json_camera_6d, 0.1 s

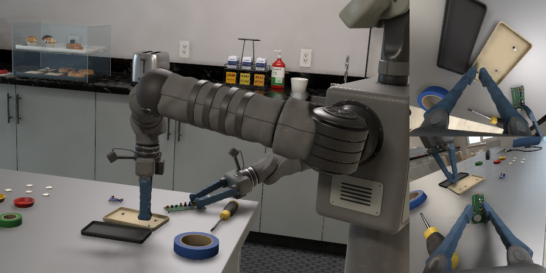R -21 189 1812, -88 36 -32, -42 -23 88, 24. L -160 208 1639, -5 98 20, 5 -20 98, 7. Camera 615, 5 -97 -22
{"right": {"position": [-0.021, 0.189, 1.812], "rotation": [-0.243, -0.906, -0.347, -0.416, -0.225, 0.881], "gripper": 0.024}, "left": {"position": [-0.160, 0.208, 1.639], "rotation": [-0.998, -0.062, 0.033, 0.045, -0.201, 0.979], "gripper": 0.007}}

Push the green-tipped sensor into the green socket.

{"right": {"position": [-0.021, 0.197, 1.814], "rotation": [-0.254, -0.902, -0.349, -0.414, -0.225, 0.882], "gripper": 0.024}, "left": {"position": [-0.158, 0.206, 1.638], "rotation": [-0.992, -0.071, 0.103, 0.116, -0.226, 0.967], "gripper": 0.008}}
